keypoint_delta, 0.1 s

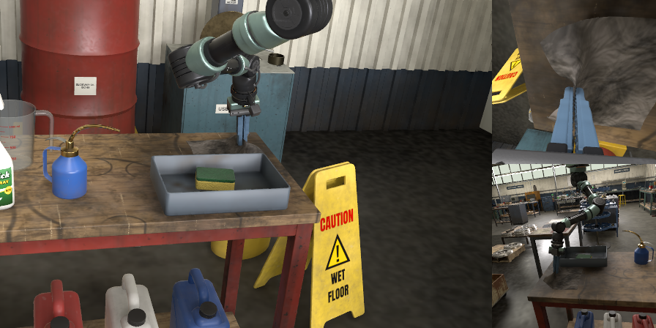R 70 686 1642, 8 97 24, -95 15 -27, 3. Camera 731, 5 42 91, 99 -12 0

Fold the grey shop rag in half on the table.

R459483489544485511538496509
